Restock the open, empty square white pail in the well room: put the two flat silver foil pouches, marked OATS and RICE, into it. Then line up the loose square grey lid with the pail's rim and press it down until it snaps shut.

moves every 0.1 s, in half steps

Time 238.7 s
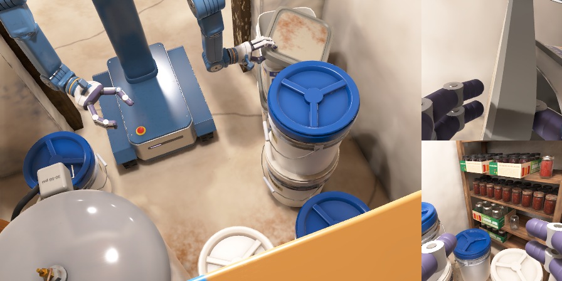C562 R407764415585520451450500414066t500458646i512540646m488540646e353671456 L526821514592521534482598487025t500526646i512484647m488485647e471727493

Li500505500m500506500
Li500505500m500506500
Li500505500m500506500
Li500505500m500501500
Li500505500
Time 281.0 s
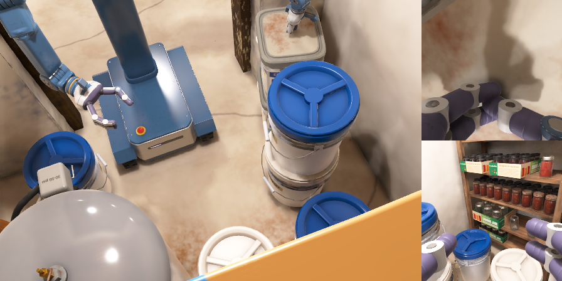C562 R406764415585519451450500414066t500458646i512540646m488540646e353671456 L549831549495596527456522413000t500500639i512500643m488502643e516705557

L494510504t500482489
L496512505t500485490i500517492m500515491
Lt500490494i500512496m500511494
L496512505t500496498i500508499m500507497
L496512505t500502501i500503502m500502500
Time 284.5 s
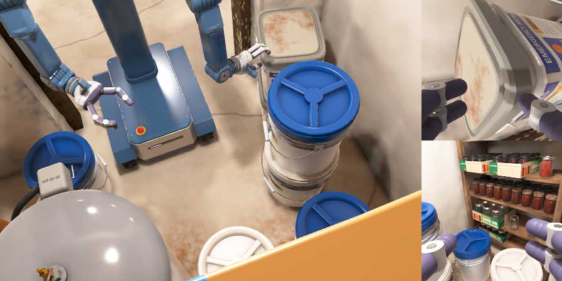C562 R407764415585520451450500414066t500458646i512540646m488540646e353671456 L517827508570544556465590473048t500534645i512469646m488468646e469720490

L500546506515518480500
L501544511510514484500
L502534511506508489500
L502530511504506495500
L503526510
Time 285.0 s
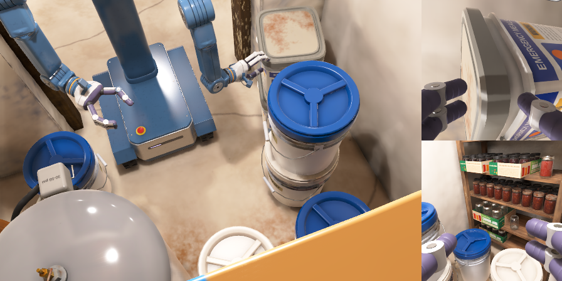C562 R407764415585520451450500414066t500458646i512540646m488540646e353671456 L517837509580530551474595485048t500534645i512469646m488468646e463739494

L502514507
L500504506
hold
hold
L504490501499500497500
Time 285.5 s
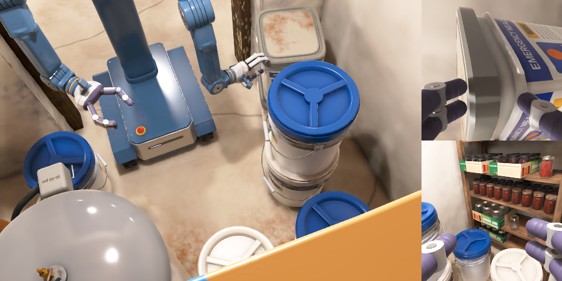C562 R407764415585520451450500414066t500458646i512540646m488540646e353671456 L518840510581530551474595485048t500534645i512469646m488468646e463741495

L508484501498498495500
L510486508
L510492514
L511496518
L511496518
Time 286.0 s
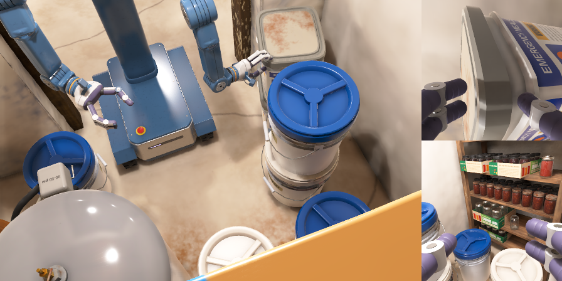C562 R407764415585520451450500414066t500458646i512540646m488540646e353671456 L520838511581529551476596484048t500534645i512469646m488468646e465740495

L506496513
hold
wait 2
L501494504
hold
L499494504
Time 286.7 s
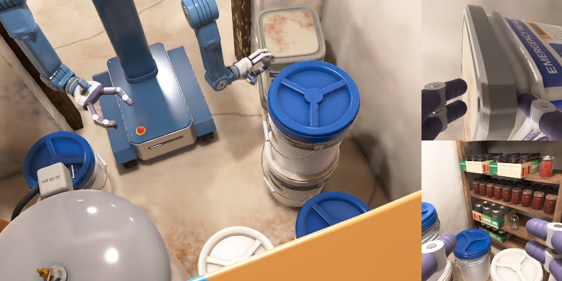C562 R407764415585520451450500414066t500458646i512540646m488540646e353671456 L521837513581529551476596484048t500534645i512469646m488468646e466740495

L499494504
L499492502
L499492502
L499492504
L499492504
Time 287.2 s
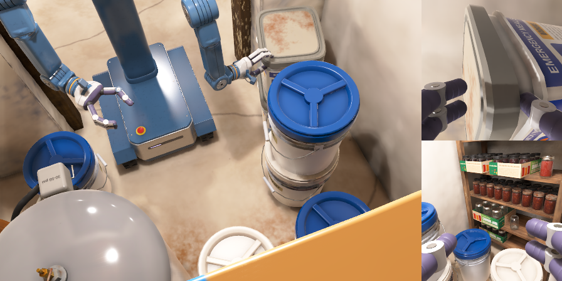C562 R407764415585520451450500414066t500458646i512540646m488540646e353671456 L521836513581529551476596484049t500534645i512469646m488468646e466739495

hold
L499492504t500498500
hold
R499496504 L499496504t500497500
Lt500496500
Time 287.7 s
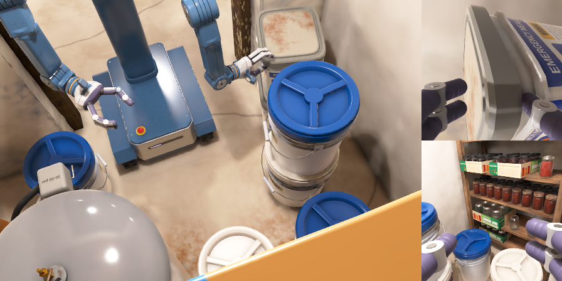C562 R407764415585520451450500414066t500458646i512540646m488540646e353671456 L521836512581529551476596484050t500535646i512469646m488468646e466738495

R499498504 Lt500495500
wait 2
Lt500495499
hold
L497498503t500494499
L494500500
L485500495
L475498487t500497499i500499500m500499500
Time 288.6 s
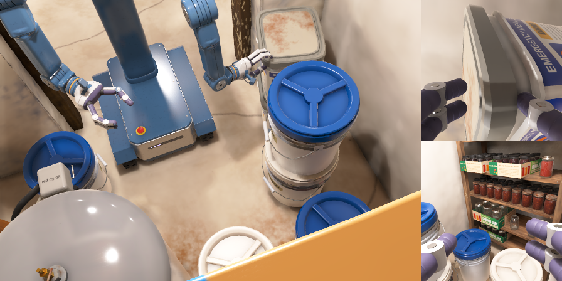C562 R407764415585520451450500414066t500458646i512540646m488540646e353671456 L520837512581529551476596484046t500532646i512469646m488468646e465739495

L468494483t500511500i500487500m500487500
L464490481t500527500i500475500m500475500
L461476485t500529500i500474500m500474500
L456458485
L456446487
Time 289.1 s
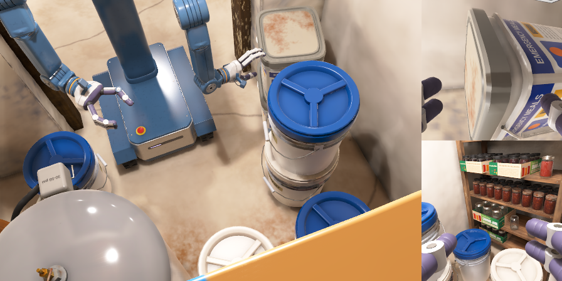C562 R407764415585520451450500414066t500458646i512540646m488540646e353671456 L511833507581529551475596484100t500559646i512442647m488442647e459734490

L454438486t500503500i500497500
L454438486
L454440486
L454440486
L454438486
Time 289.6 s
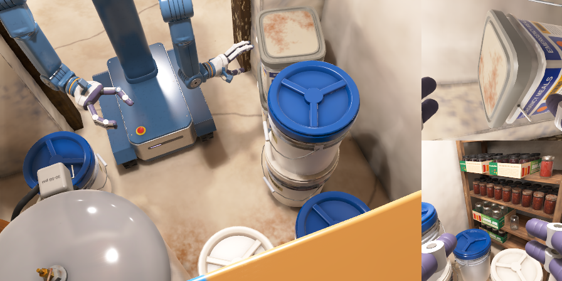C562 R407764415585520451450500414066t500458646i512540646m488540646e353671456 L499817502581529551475596484105t500562646i512439647m488440647e449719484

L460448488
L467460491
L480474495
L492488499
hold
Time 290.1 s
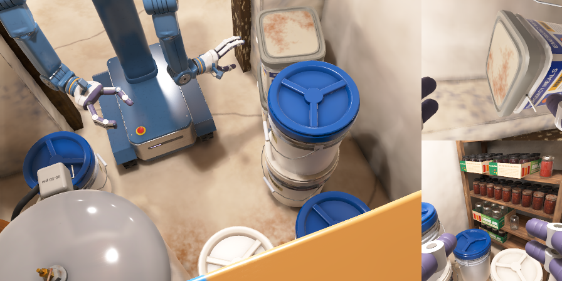C562 R407764415585520451450500414066t500458646i512540646m488540646e353671456 L492808500581529551476596484106t500562646i512439647m488440647e442710482

hold
hold
hold
hold
L499500502
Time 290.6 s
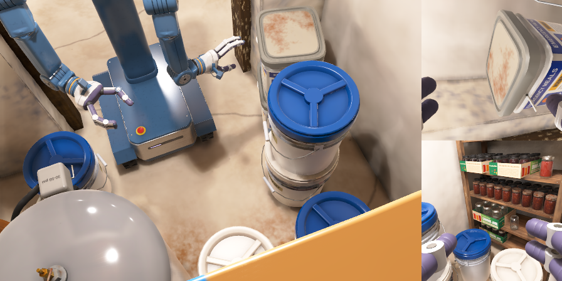C562 R407764415585520451450500414066t500458646i512540646m488540646e353671456 L492808500581529551476596484106t500562646i512439647m488440647e442710482

hold
hold
hold
hold
hold
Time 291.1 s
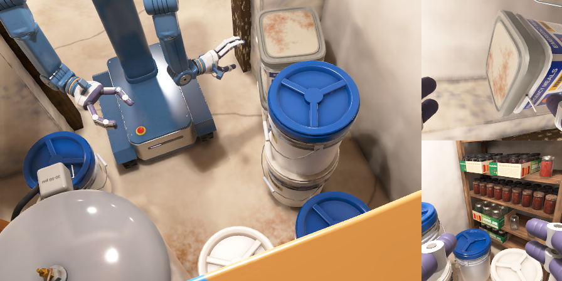C562 R407764415585520451450500414066t500458646i512540646m488540646e353671456 L492809500581529551476596484106t500562646i512439647m488440647e442710482

done
